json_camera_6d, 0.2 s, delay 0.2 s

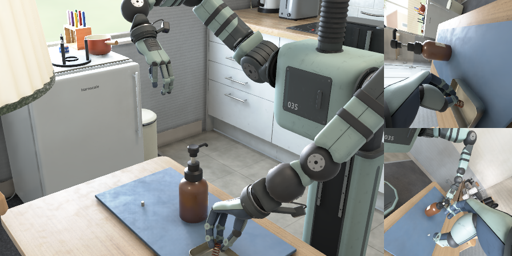R -77 -102 1063, 0 92 39, 53 33 -78, 44, tips 12 11 104, 20 67 105, 5 67 106, -8 34 55. L 55 233 873, -35 93 11, 61 32 -72, 1, tips 14 -30 104, 17 -41 103, 2 -46 107, -11 -39 102. Base. Camera 1417, 0 -91 -40
{"right": {"position": [-0.077, -0.102, 1.063], "rotation": [0.849, -0.211, 0.484, 0.528, 0.334, -0.781], "gripper": 0.044, "thumb": [0.012, 0.011, 0.104], "index": [0.020, 0.067, 0.105], "middle": [0.005, 0.067, 0.106], "ring": [-0.008, 0.034, 0.055]}, "left": {"position": [0.055, 0.233, 0.873], "rotation": [0.709, 0.181, 0.682, 0.613, 0.318, -0.723], "gripper": 0.001, "thumb": [0.014, -0.030, 0.104], "index": [0.017, -0.041, 0.103], "middle": [0.002, -0.046, 0.107], "ring": [-0.011, -0.039, 0.102]}, "base": [0.000, 0.000, 0.000]}

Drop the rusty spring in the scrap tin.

{"right": {"position": [-0.077, -0.102, 1.063], "rotation": [0.849, -0.211, 0.484, 0.528, 0.334, -0.781], "gripper": 0.044, "thumb": [0.012, 0.011, 0.105], "index": [0.020, 0.067, 0.105], "middle": [0.005, 0.068, 0.106], "ring": [-0.008, 0.034, 0.055]}, "left": {"position": [0.064, 0.238, 0.873], "rotation": [0.607, 0.399, 0.687, 0.613, 0.315, -0.724], "gripper": 0.000, "thumb": [0.011, -0.038, 0.102], "index": [0.017, -0.039, 0.103], "middle": [0.004, -0.037, 0.103], "ring": [-0.011, -0.038, 0.102]}, "base": [0.000, 0.000, 0.000]}
